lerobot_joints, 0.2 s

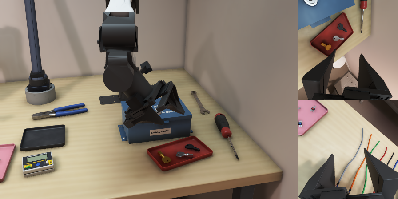R joints -27 -48 155 35 65 112, 304 -302 909, 69 12 -72, 58 -68 45, 75. L joints 11 22 87 63 127 -22, 433 348 920, 22 57 -79, 43 68 60, 60. Camera 1082 146 1283, -88 20 -43, 22 97 0
{"right_j1.pos": -26.7, "right_j2.pos": -47.9, "right_j3.pos": 155.3, "right_j4.pos": 34.6, "right_j5.pos": 65.4, "right_j6.pos": 112.2, "right_grip.pos": 100, "left_j1.pos": 10.6, "left_j2.pos": 22.3, "left_j3.pos": 87.3, "left_j4.pos": 62.6, "left_j5.pos": 126.9, "left_j6.pos": -22.0, "left_grip.pos": 80}

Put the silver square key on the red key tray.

{"right_j1.pos": -26.7, "right_j2.pos": -47.9, "right_j3.pos": 155.3, "right_j4.pos": 34.6, "right_j5.pos": 65.4, "right_j6.pos": 112.2, "right_grip.pos": 100, "left_j1.pos": 10.7, "left_j2.pos": 22.0, "left_j3.pos": 86.5, "left_j4.pos": 64.1, "left_j5.pos": 126.9, "left_j6.pos": -21.9, "left_grip.pos": 79}
